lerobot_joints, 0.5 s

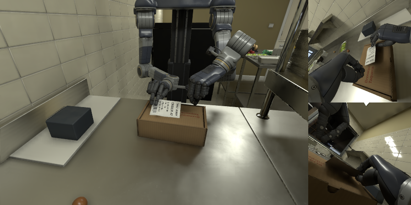R joints -15 3 -26 86 -98 -57 96, 544 -77 107, 83 -25 -50, 48 -14 86, 0, tips 15 40 124, 24 50 125, 6 51 125, -10 43 56, -22 42 50. L joints 8 41 -14 81 44 -89 -42, 569 76 141, 7 -12 -99, -52 85 -14, 0, tips 15 -41 124, 24 -50 125, 6 -50 125, -10 -41 61, -21 -40 55. Torso joints 690. Base. Camera 1100 17 404, -87 -15 -46, -17 99 0
{"right_j1.pos": -14.6, "right_j2.pos": 3.4, "right_j3.pos": -25.5, "right_j4.pos": 85.6, "right_j5.pos": -97.7, "right_j6.pos": -57.1, "right_j7.pos": 96.2, "right_grip.pos": 0, "right_thumb_x.pos": 14.8, "right_thumb_y.pos": 39.7, "right_thumb_z.pos": 124.1, "right_index_x.pos": 24.0, "right_index_y.pos": 50.5, "right_index_z.pos": 125.4, "right_middle_x.pos": 6.1, "right_middle_y.pos": 51.2, "right_middle_z.pos": 125.0, "right_ring_x.pos": -10.3, "right_ring_y.pos": 42.9, "right_ring_z.pos": 55.6, "right_little_x.pos": -21.8, "right_little_y.pos": 41.5, "right_little_z.pos": 50.5, "left_j1.pos": 8.0, "left_j2.pos": 41.2, "left_j3.pos": -13.6, "left_j4.pos": 80.5, "left_j5.pos": 43.6, "left_j6.pos": -88.7, "left_j7.pos": -42.0, "left_grip.pos": 0, "left_thumb_x.pos": 15.2, "left_thumb_y.pos": -41.4, "left_thumb_z.pos": 124.2, "left_index_x.pos": 23.8, "left_index_y.pos": -50.1, "left_index_z.pos": 125.4, "left_middle_x.pos": 6.3, "left_middle_y.pos": -49.8, "left_middle_z.pos": 124.8, "left_ring_x.pos": -10.0, "left_ring_y.pos": -41.2, "left_ring_z.pos": 61.3, "left_little_x.pos": -21.4, "left_little_y.pos": -40.3, "left_little_z.pos": 55.4, "t1.pos": 690.4, "forward.pos": 0.0, "left.pos": 0.0, "turn_left.pos": 0.0}

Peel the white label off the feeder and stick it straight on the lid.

{"right_j1.pos": -14.6, "right_j2.pos": 3.4, "right_j3.pos": -25.5, "right_j4.pos": 85.7, "right_j5.pos": -97.7, "right_j6.pos": -57.2, "right_j7.pos": 96.1, "right_grip.pos": 0, "right_thumb_x.pos": 15.9, "right_thumb_y.pos": 49.2, "right_thumb_z.pos": 121.0, "right_index_x.pos": 22.8, "right_index_y.pos": 45.8, "right_index_z.pos": 123.5, "right_middle_x.pos": 5.7, "right_middle_y.pos": 46.3, "right_middle_z.pos": 122.2, "right_ring_x.pos": -10.5, "right_ring_y.pos": 43.2, "right_ring_z.pos": 55.3, "right_little_x.pos": -21.1, "right_little_y.pos": 41.5, "right_little_z.pos": 51.3, "left_j1.pos": 2.1, "left_j2.pos": 38.8, "left_j3.pos": -15.9, "left_j4.pos": 79.9, "left_j5.pos": 40.3, "left_j6.pos": -82.3, "left_j7.pos": -37.9, "left_grip.pos": 0, "left_thumb_x.pos": 15.2, "left_thumb_y.pos": -44.5, "left_thumb_z.pos": 123.6, "left_index_x.pos": 23.5, "left_index_y.pos": -48.4, "left_index_z.pos": 125.1, "left_middle_x.pos": 6.2, "left_middle_y.pos": -48.0, "left_middle_z.pos": 124.3, "left_ring_x.pos": -10.4, "left_ring_y.pos": -40.5, "left_ring_z.pos": 60.8, "left_little_x.pos": -20.9, "left_little_y.pos": -40.4, "left_little_z.pos": 55.0, "t1.pos": 690.4, "forward.pos": 0.0, "left.pos": -0.1, "turn_left.pos": 0.0}
